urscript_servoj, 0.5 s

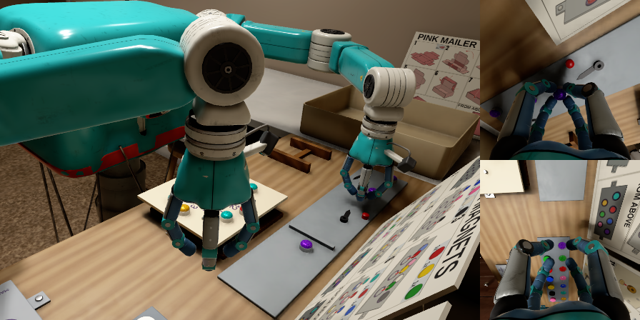R joints 86 57 -59 89 -86 102 -79, 520 -256 134, -2 -1 -100, 63 -78 0, 31, tips 0 -22 123, 22 0 123, 0 22 123, -22 0 123. L joints 88 38 -72 71 -91 89 -28, 571 154 39, 0 0 -100, 20 -98 0, 18, tips 0 15 123, 16 0 122, 0 -16 123, -16 0 123. Torso joints 310. Base. Camera 735 -515 419, -51 73 -46, 80 60 6
servoj([1.4951, 1.0009, -1.0315, 1.5498, -1.5015, 1.7881, -1.3755]) # right
rq_move(193) # right
set_thumb([0.000, -0.022, 0.123]) # right
set_index([0.022, 0.000, 0.123]) # right
set_middle([0.000, 0.022, 0.123]) # right
set_ring([-0.022, 0.000, 0.123]) # right
servoj([1.5295, 0.6568, -1.2488, 1.2309, -1.5850, 1.5589, -0.4914]) # left
rq_move(219) # left
set_thumb([0.000, 0.015, 0.123]) # left
set_index([0.016, 0.000, 0.122]) # left
set_middle([0.000, -0.016, 0.123]) # left
set_ring([-0.016, 0.000, 0.123]) # left
set_torso([0.310])
set_base([0.000, 0.000, 0.0000])

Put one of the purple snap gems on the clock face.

servoj([1.5924, 0.5713, -1.2360, 1.4645, -1.5625, 1.5990, -0.3866]) # left
rq_move(249) # left
set_thumb([0.000, 0.010, 0.121]) # left
set_index([0.011, 0.000, 0.120]) # left
set_middle([0.000, -0.009, 0.120]) # left
set_ring([-0.009, 0.000, 0.120]) # left
set_base([0.000, 0.000, -0.0004])
